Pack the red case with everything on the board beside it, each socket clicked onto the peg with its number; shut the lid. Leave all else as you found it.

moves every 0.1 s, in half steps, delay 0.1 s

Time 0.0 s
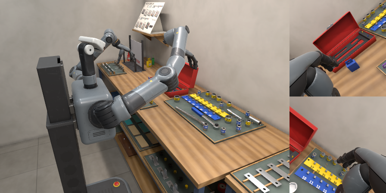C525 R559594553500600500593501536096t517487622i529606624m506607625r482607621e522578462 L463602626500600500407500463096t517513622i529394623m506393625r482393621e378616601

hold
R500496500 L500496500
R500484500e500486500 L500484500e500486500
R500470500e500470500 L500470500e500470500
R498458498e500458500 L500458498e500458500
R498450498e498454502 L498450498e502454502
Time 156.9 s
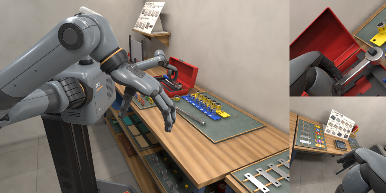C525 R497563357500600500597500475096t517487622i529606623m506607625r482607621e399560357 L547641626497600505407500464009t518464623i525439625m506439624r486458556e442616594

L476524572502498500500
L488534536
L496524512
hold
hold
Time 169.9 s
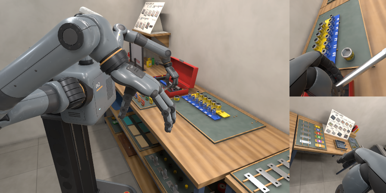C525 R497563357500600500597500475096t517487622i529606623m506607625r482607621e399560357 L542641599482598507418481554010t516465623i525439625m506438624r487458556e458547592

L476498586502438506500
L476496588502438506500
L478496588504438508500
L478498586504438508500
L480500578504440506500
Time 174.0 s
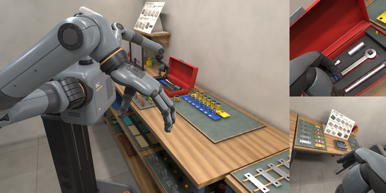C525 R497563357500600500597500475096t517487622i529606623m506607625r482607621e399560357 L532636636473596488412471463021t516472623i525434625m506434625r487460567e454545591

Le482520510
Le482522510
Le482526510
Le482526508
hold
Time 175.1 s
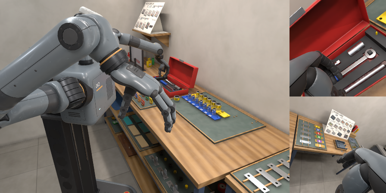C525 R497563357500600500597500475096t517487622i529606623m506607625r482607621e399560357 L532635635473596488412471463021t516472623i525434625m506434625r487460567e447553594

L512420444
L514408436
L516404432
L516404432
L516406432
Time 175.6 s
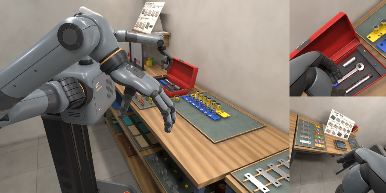C525 R497563357500600500597500475096t517487622i529606623m506607625r482607621e399560357 L536613620474596489412471462022t516472623i525433625m506434625r487460567e440551592

L516408436
L514414440e512504504
L512432452e514506506
L508452466
L504476484
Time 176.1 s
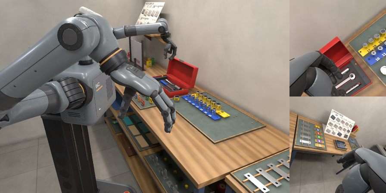C525 R497563356500600500597500475096t517487622i529606623m506607625r482607621e399560357 L540590604474596488412471462022t516472623i525433625m506434625r487460567e441551592

L502494496
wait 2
L500500500
hold
L502500498
L508498490504502500500
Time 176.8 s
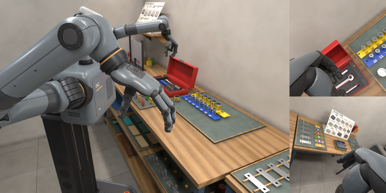C525 R497563357500600500597500475096t517487622i529606623m506607625r482607621e399560357 L541587602474596488412471462022t516472623i525433625m506434625r487460567e442551593

L518494476508508502500
L530492456512514502500e532490500
L544490434514520502500e546488500
L552492414516526504500e558492500
L554498396518530502500e568496500
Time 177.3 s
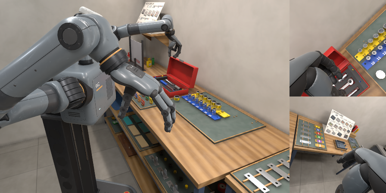C525 R497563357500600500597500475096t517487622i529606623m506607625r482607621e399560357 L547585593472596498409473469022t516472623i525433625m506434625r487460567e449549593

L552504382518532500500e574504498
L548510370514536498500e580514498
L540516362510536496500e582526496
L528516360504536494500e580536496
L514516366498534492500e572548496
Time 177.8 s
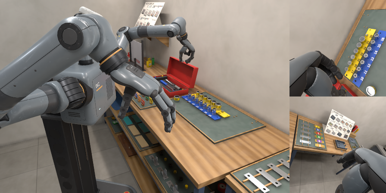C525 R497563357500600500597500475096t517487622i529606623m506607625r482607621e399560357 L561586561475595521403476495022t516472623i525433625m506434625r487460567e470552592

L506508376492530488500e564556496
L496506396486524488500e554566496
L490502416482518488500e542568496
L488496434480512488500e530570498
L488490452480508488500e524570496
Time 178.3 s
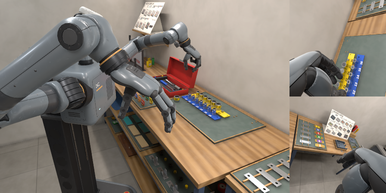C525 R497563356500600500597500475096t517487622i529606623m506607625r482607621e399560357 L562589530490598518403486521022t516472623i525433625m506434625r487460567e487568591

L488490470482504490500e516564496
Re498500500 L490490484484500492500e508554498
L492492492486500494500e502540498
L496494498490500496500e498528500
L498498500
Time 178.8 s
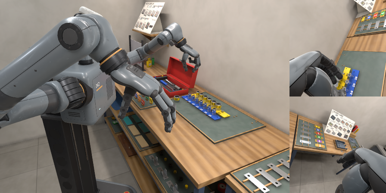C525 R497563357500600500597500475096t517487622i529606623m506607625r482607621e399560357 L560587521499600502403499525022t516472623i525433625m506434625r487460567e490584591

hold
hold
L512514508500494500500t500505501i500496500m500496500
L526532520500486500500t500509501i501492500m500491500
L544554534498480502500
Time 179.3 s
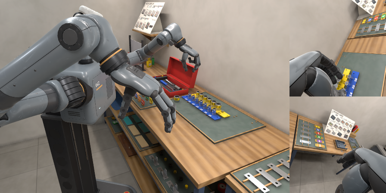C525 R497563356500600500597500475096t517487622i529606623m506607625r482607621e399560357 L561588522500600500403500524024t516473623i525433625m506433625r487460567e490586591

L558568544498476500500
L566578550500472500500
L568582552502470500500
L568582552500468498500
L570582552500468498500
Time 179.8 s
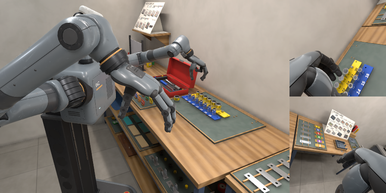C525 R497563357500600500597500475096t517487622i529606623m506607625r482607621e399560357 L578608535499600500400499497039t516481624i526426625m506425625r487460567e489592591

L570582552500470498500
L570582552500470498500
L568580550500470500500
L564574546500472500500
L550558536500478498500
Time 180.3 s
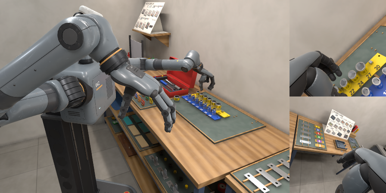C525 R497563357500600500597500475096t517487622i529606623m506607625r482607621e399560357 L594628547499600500404499472039t516481624i526425625m506425625r487460567e493599586

L534540524502484498500
L516520512502490498500
L506506504
hold
hold
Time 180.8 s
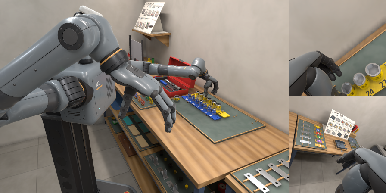C525 R497563357500600500597500475096t517487622i529606623m506607625r482607621e399560357 L602638553499600500408499460039t516481624i526425625m506425625r487460567e497603581

L500522500
L500546500t500494500i500503500m500503500
L500556498498502498500t500492500i500505500m500505500
L502550498i500505500m500505500
L500532500t500494500i500505500m500505500
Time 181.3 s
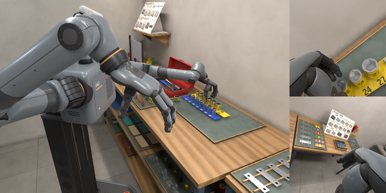C525 R497563357500600500597500475096t517487622i529606623m506607625r482607621e399560357 L602646553500600500408500461032t516476624i526428625m506428625r487460567e496606581

Lt500495500i500505500m500501500
Lt500495500i500501500
Lt502481493i499510497m500510496r500500499
Lt505464483i498520493m500520492r500500497
Lt505464482i498521493m500520491
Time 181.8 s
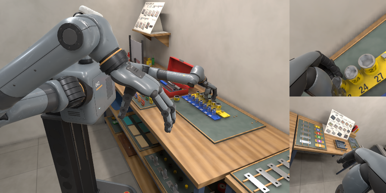C525 R497563357500600500597500475096t517487622i529606623m506607625r482607621e399560357 L602650553500600499408500461022t517470624i525432625m506431624r487460566e496608581

Lt505464483m500520492r500500497
Lr500500497
Lr500500497
Lr500500497
hold
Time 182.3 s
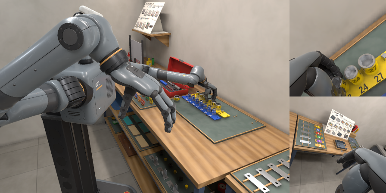C525 R497563357500600500597500475096t517487622i529606623m506607625r482607621e399560357 L602650553500600499408500461021t517469623i525432624m506432624r487460560e495608581

Lr500499497
hold
hold
Lr500499498
hold
L500498502
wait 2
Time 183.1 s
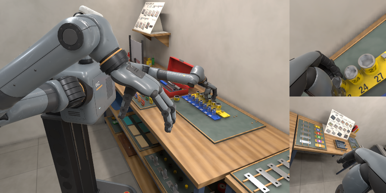C525 R497563357500600500597500475096t517487622i529606623m506607625r482607621e399560357 L602650553500600499408500461021t517469623i525433624m506432624r487458556e495608581

L500494502
L500486500502498502500
L500472500t506460479i498523492m500522490r500499500
L500454498t507456475i498525490m500525488
L500430498500502498500t508452471i498528489m500527487
L496410498
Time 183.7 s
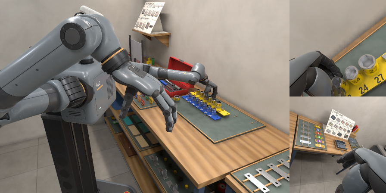C525 R497563357499600500597501475096t517487622i529606623m506607625r482607621e399560357 L603645553499600500408499460020t516469623i525433625m506431625r486457556e496607581

L488396504e504460516
L474396516m500527486e490456526
L440428540e452458548
L410466560
L396492566e394488560
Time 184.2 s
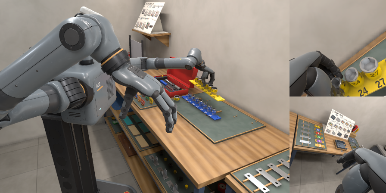C525 R497563356499600500597501475096t517487622i529606623m506607625r482607621e399560357 L594624559500600500408500461020t513469623i525434625m506431625r486457556e493597587

L396498566500502500500t512452471i498526489e390520544
L400506572
L404506582
L410506594500500500500
L418506606t513452470
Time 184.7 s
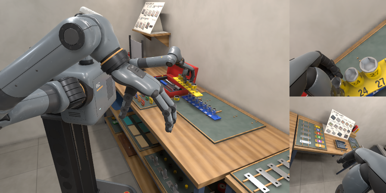C525 R497563357499600500597501475096t517487622i529606623m506607625r482607621e399560357 L568626579500600499408500462020t513469623i525434625m506431625r486457556e464602598

L434508616e420528496
L448508620e440512496
L464508624e462508496
L476506626e482502498
L484504622500500500500e496494502
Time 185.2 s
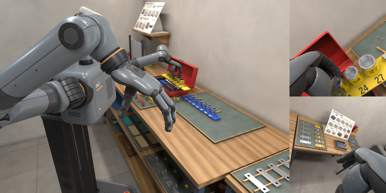C525 R497563357499600500597500475096t517487622i529606623m506607625r482607621e399560357 L553629611500600498408500462020t516469623i525433625m506432625r486457556e445609597

L488502614e506490504
L490502598e512490504
L492504580e514490504
L498510556e512494502
L500514534e510500500
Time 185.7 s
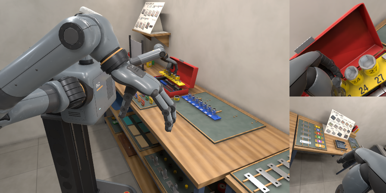C525 R497563357499600500597500475096t517487622i529606623m506607625r482607621e399560357 L550633638500600498408499462020t516469623i525433625m506432625r486457556e447607598

L502510514e504500500
L500500502
hold
hold
L498490498
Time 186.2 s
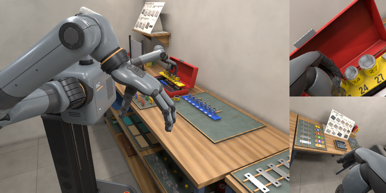C525 R497562357499600500597500475096t517487622i529606623m506607625r482607621e399560357 L551636641500600498408499462020t516469623i525433625m506432625r486457556e448607598

hold
L498490496
hold
hold
hold
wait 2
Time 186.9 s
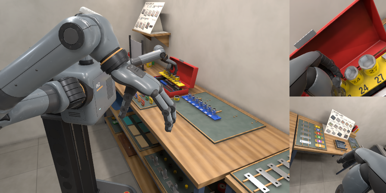C525 R497563357499600500597500475096t517487622i529606623m506607625r482607621e399560357 L551636641500600498408500462020t516469623i525433625m506432625r486457556e448607598

L498494498
L498498498498500498500
L496502496
L496504496498502498500
L496504496498502500500
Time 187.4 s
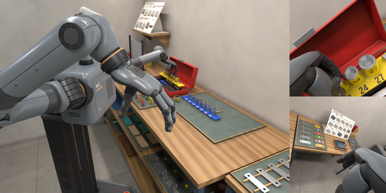C525 R497563357499600500597500475096t517487622i529606623m506607625r482607621e399560357 L551637641501600497408500462020t516469623i525433625m506432625r486457556e448608597

L498500498498500500500
L498500498
L498502498
L498504498
L500504498
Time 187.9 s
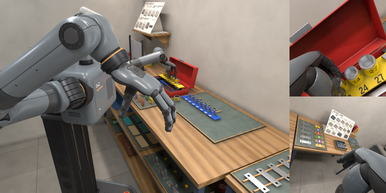C525 R497563357499600500597500475096t517487622i529606623m506607625r482607621e399560357 L550640641501600496407499462020t516469623i525433625m506432625r486457556e447609597

L502502498
L504498500
L502498498
L500500496502500500500
L498504496504500500500t509453471i498528488
